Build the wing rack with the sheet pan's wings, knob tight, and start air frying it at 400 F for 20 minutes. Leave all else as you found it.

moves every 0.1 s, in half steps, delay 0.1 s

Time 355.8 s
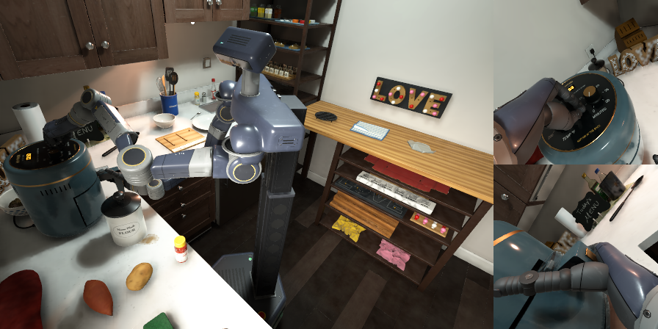C534 R357673461408500460460500592096t604480572i521606624m504606625r488607622l472604602e458676516 L343623446472596505589524538000t515454622i525450625m504449624r490456554l478457549e431606398

R470500486t496498504 Lt505470482i494516491m500517491
Rt494498508 Lt505475485i495515492m501515493l501500501
Rt497501506 Li496516492l501500501
Rt501504503 Lt505475485i496517491m498516492
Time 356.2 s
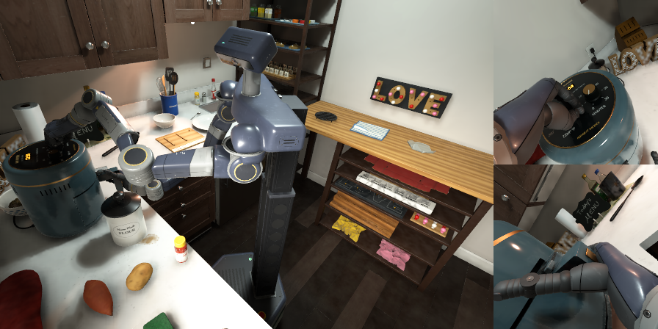C534 R356673461408499461461500592096t599478576i521606624m504606625r488607622l472604602e457676516 L343623445472596505589524538000t515448619i522451624m506451622r490457555l478458550e431606397

Rt502505501 Lt503482489i497513494m498513495r500499498l500499499
Rt501503501 Lt501490494i498509497m498509498l500499498
Rt498499502 Lt500498497i501505499m498505500
Rt499498501 Lt500505500i503501500m499501503r499499498l500499498
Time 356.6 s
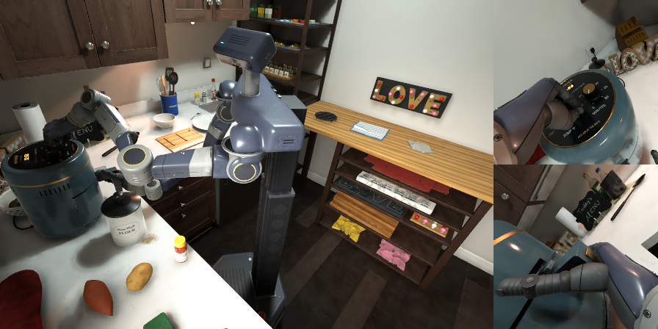C534 R355673461408500460460500592096t601482578i521606624m504606625r488607622l472604602e456676516 L342623445472596505589524538000t514449619i523451625m503451622r490456554l478457549e431606397

Rt499499501 Lt499510502i501497501m502498504r499500500l500501501
Rt499499500 Li501497501r500501503l501502503
Rt496496500 Lr500502505l501502505
Rt498496498 Lr500502505l501502504
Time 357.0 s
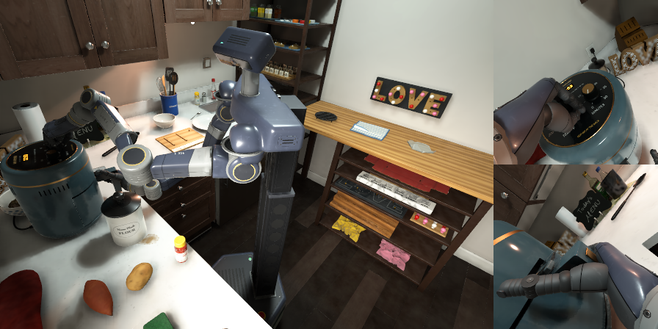C534 R354673461408500460460500592096t599481580i521606624m504606625r488607622l472604602e456676516 L342623445472596505589524538000t515452619i525450626m504452622r490457555l478458550e431606397

Rt502499495 Lt497507502m500497504l501501503
Rt506501492 Li501498501m499497504r500500502
Lr500500501l501500501
Lt497507502r500500501
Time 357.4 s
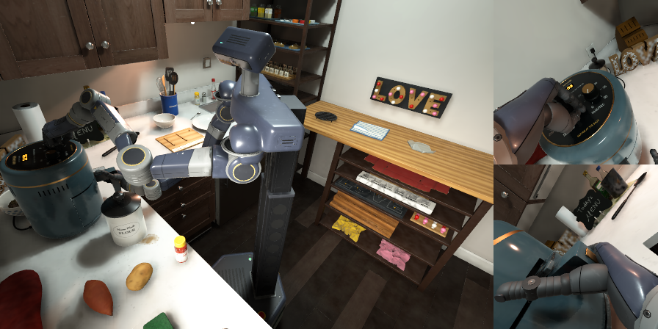C534 R354674460409500459459500591096t601479574i521606624m504606625r488607622l472604602e456676516 L342623445472596505589524538000t515452619i526450626m504451622r490458560l478460554e431606397

Rt499500502 Ll500500501
R495500491t498501504
R511500499e504502507 Lt498506501
R530500509t500502502 L504530503
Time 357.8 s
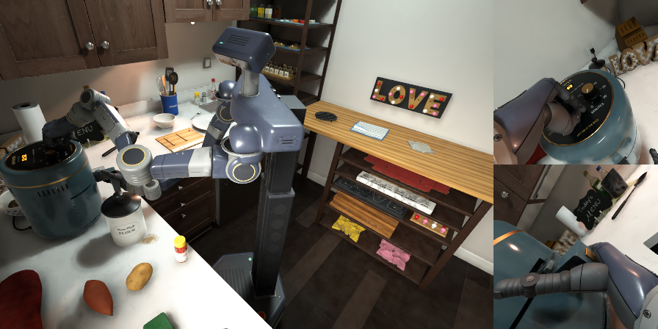C534 R354674460409500459459500591096t601480575i521606624m504606625r488607622l472604602e456676517 L342623445472596505589524538000t514456620i526450626m504450623r490458560l478460555e431606397

R553500526t501501500 L504516503
R573500536t501500498 L504498503i500499500
R565498533t502500497 L504490503t498502501i499500500
R533498516t502500497 L504492503t498499500i499501500m500498502
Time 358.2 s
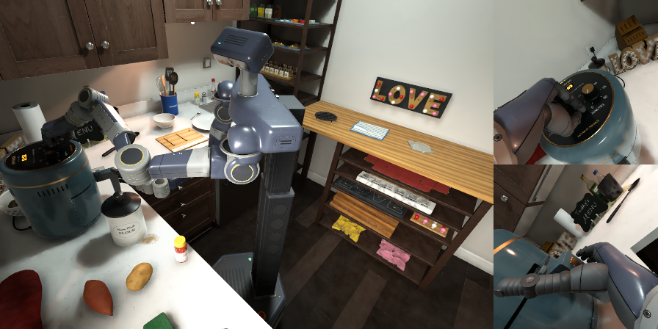C534 R366674465409501459459500591096t602481575i521606624m504606625r488607622l472604602e474681520 L342623445475597505590522539000t514459620i525451625m504450625r490458560l478460555e431605398

Lt501484494i497507497m500508495
L502498499t505471486i495514493m499515490r500500499l501500499
Lt501508503i500496501m502498501r500501506l501501505
L504498500t500510503i502494502
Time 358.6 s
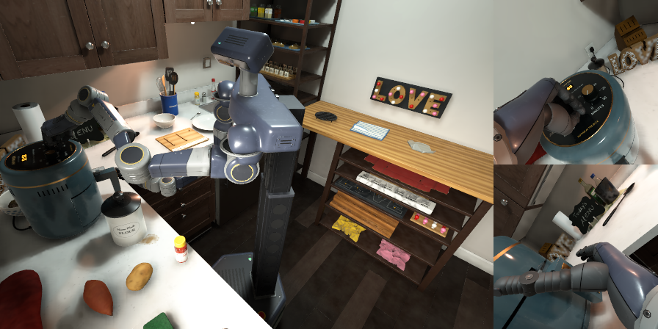C534 R368674466409500459459500591096t604481573i521606624m504606625r488607622l472604602e475681520 L342622445475597506590521539000t513454619i521454624m507449625r490458560l478460554e431605398

Lt500509503i504496502r500501505
Lt500507502
Lt500503501
R505498502 L502494499i500501500
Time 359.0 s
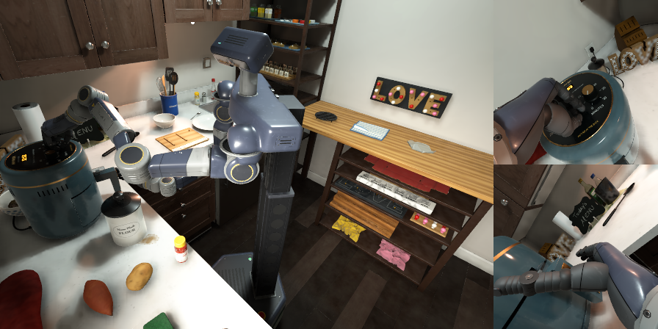C534 R368674467409500459459500591096t604481573i521606624m504606625r488607622l472604602e475681520 L342622445474597506590521539000t513463622i525449626m505448627r490460566l479461560e431605398

R518498509 L504482500499500503500t501501501m500501499
R533500516 L509470500i500499500
R550498521501502502500 L509466500499500503500t502491497i497506497m500507496r500500499l500500499
R556498525 L509470500t504477490i495513494m499513492r500500497l500500497
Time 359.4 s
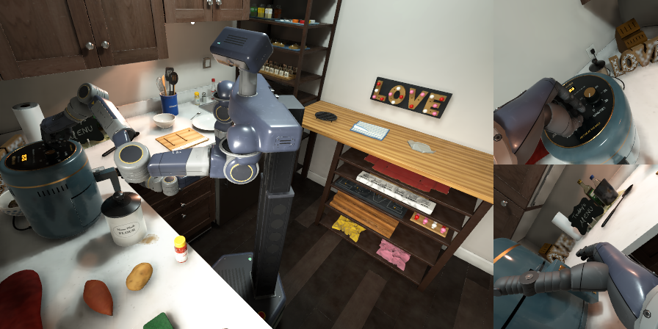C534 R373674469409500459459500591096t604481573i521606624m504606625r488607622l472604602e487682518 L343617445473596505589523539000t514465623i525450626m505449626r490460566l479461560e431602398

R546498523499502503500 L506484499498500501500t505467482i494518491m499518489
R531500515 Lt504475487i496513493m498512492r500500497l501499497
R513500507 L500502500t503484493i498509496m497508496r500500497l501499498
R503500501 Lt502493497i499504498m498503498l501499498
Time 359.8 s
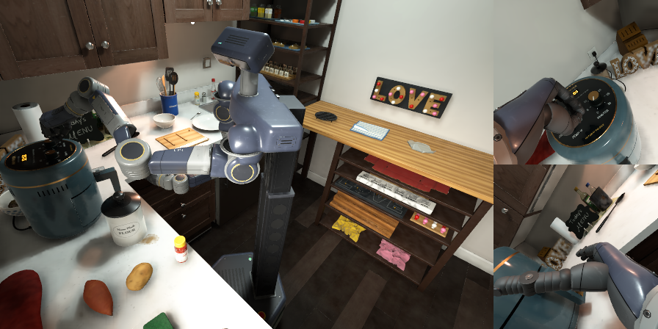C534 R382674473408499460460500592096t604481573i521606624m504606625r488607622l472604602e500681514 L343614445473596504589524539000t515458620i523454624m506454623r490460563l479460556e431601399

Lt501501500i500499500m500499500r500500497l500500498
Lt500508502i500497501m502495503l500500498
Li500498501r500499497l500500498
Ll500499499
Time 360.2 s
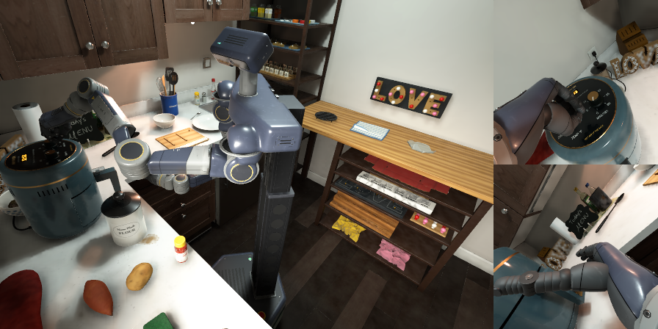C534 R381674473408499461461500592096t604481573i521606624m504606625r488607622l472604602e499681514 L343615445473596504589524539000t515461621i524451625m505451624r490460560l479460554e431601399

R501502502 L503498501t501493498i499504499m500504498r500499500l500500501
R499506503 Lt503477491i496512495m499511493l500500501
R500506504 L502500504t505467483i495517491m499517489r500499500l501500500
Lt504475487i496514493m498512492r500499498l500499498
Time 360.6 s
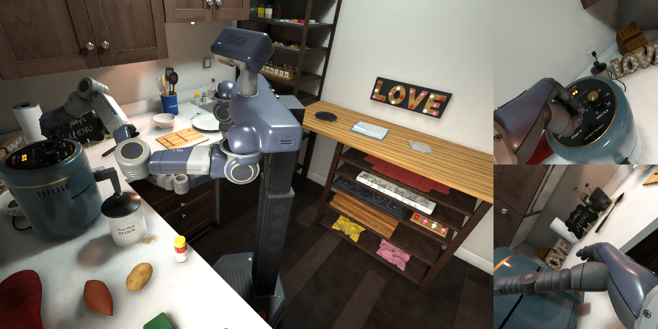C534 R381674473408499461461500592096t604481573i521606624m504606625r488607622l472604602e500681514 L343615445473596504589524539000t516459621i523453625m508453624r490459559l478459554e431601399

Lt502484492i498510495m497507495
Lt501493496i500506497m498503498r500499497l500499498
Lt501502500i501501500m500499501l500499498
Lt500510502i500497501m502494503r499499498
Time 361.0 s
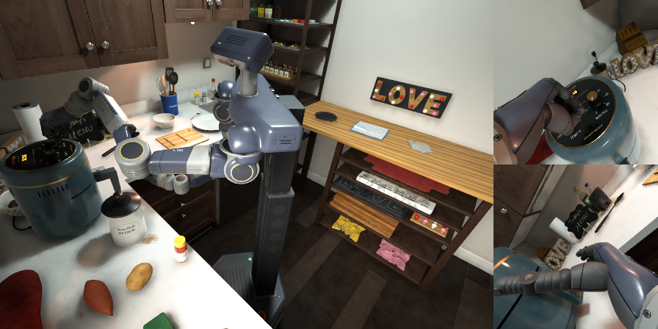C534 R381675473408499461461500592096t604481573i521606624m504606625r488607622l472604602e500681514 L343615445473596504589524539000t515456619i525453624m503455622r490458556l478458552e431601399

R502496499 Lr499499500l501500500
R502490499e496490500 Lt499506502r500500502l501501502e501494497
R503482501e497482499 Lt500494499i499501499m500503499r500501504l501502503e500492496
R503478501e498478501 Lt502478492i498507496m499511494e500492496
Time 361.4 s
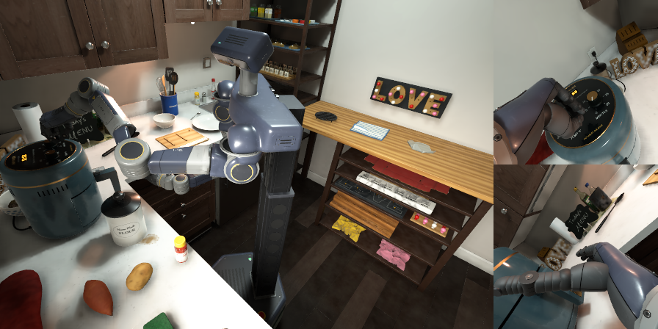C534 R381673473408499461461500592096t604481573i521606624m504606625r488607622l472604602e500679514 L343614445473596504589524539000t515465622i523454624m505450625r490457557l479458552e431600399

R504474500e496474502 L503502501t505466483i496513492m499517489r500500501l500500501e499490494
R503468501e496468502 Lt505473486i497511494m500512492r500499497l500499498e502486495
R502464499e496464500 Lt503484492i498506496m502505496r500499497e501486493
R502462499e496462500 Lt501495497i501505498m500502499e501486493
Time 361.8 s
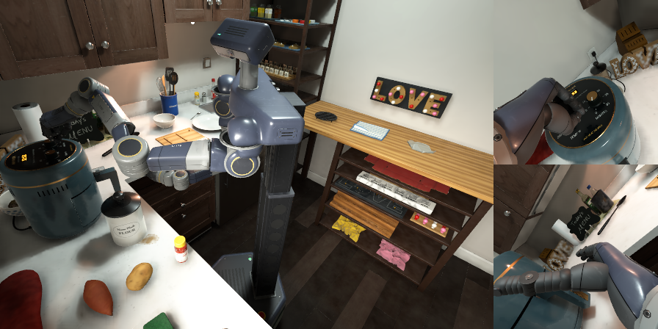C534 R381667473408499461461500592096t604481573i521606624m504606625r488607622l472604602e500672514 L343615446473596504589524539000t515456620i520451625m506455622r490457557l478459552e431597397

R503460501e496460502 L504500498t500503500i503502499m499498501r500499498l500499498e501484493
R503460501e496460502 Lt498510503i501497502m498495503r500499498e501484493
R503458501e496460500 Lt499510502r499500500l501500500e502482495
R503460501e496460500 Lt499508502r500501502l501501502e503482496
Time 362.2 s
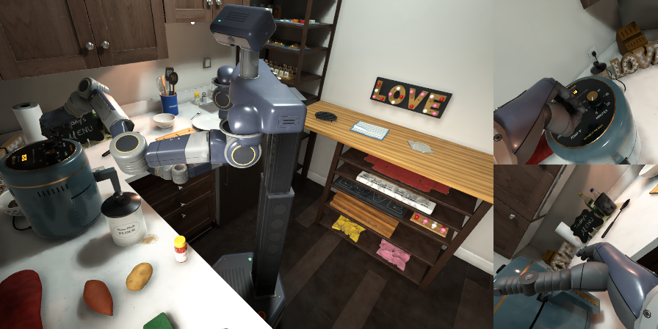C534 R381658473408499461461500592096t604481573i521606624m504606625r488607622l472604602e500663514 L343615445473596504589524539000t515461621i525450625m505452624r490457555l478458550e431593396

R503462501e496462500 Lt501495498i499504498m500503498r500502504l501502504e503484496
R503464501e496466500 Lt503478492i496512495m500511494e503484496
R503468501e495470503 L502498499t505466483i494517491m499517489r500500501l500500501e502484499
R502472499e495474503 Lt504472485r500499499l500499499e502486499
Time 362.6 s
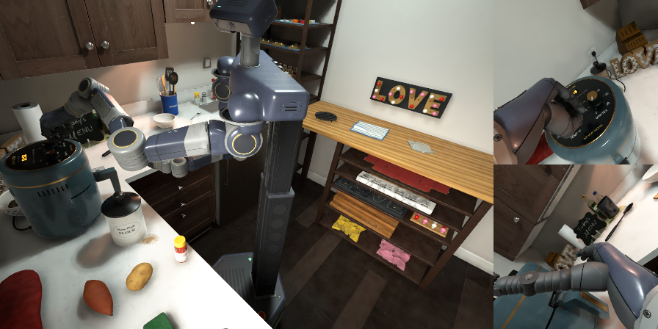C534 R381649473408499461461500592096t604481573i521606624m504606625r488607622l472604602e500655514 L343615445473596504589524539000t515457619i524453624m503455622r490458559l479460554e432589395

R502476499e496480500 Lt502484492i496510495m500506496r500499497l500499498e502490499
R503482501e496486500 Lt501493496i499507497m499502499l500499498e502494499
R503490501e496490502 L503496501t499501499i500504499m499498501r500499498l500499498
Lt497509502i500499501m499494504r500499498l500499498
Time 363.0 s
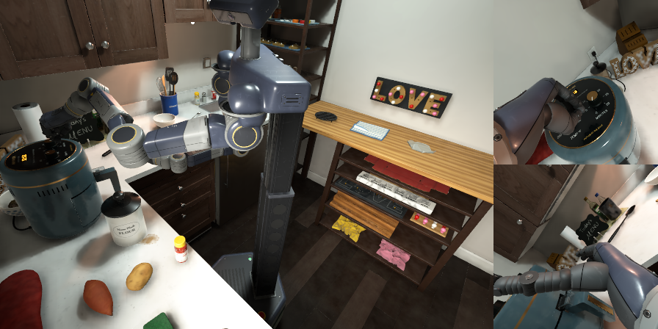C534 R381645473408499461461500592096t604481573i521606624m504606625r488607622l472604602e500651514 L343615445473596505589524539000t517454619i525451625m505457621r490457556l478458551e432588395

R503498501 Lt497512503i500497501m500493504
Lr500501501l501501501
Lt498507502i499500500r500501503l501502503
Lt501487495i498505497m500506496r500501504l501502504
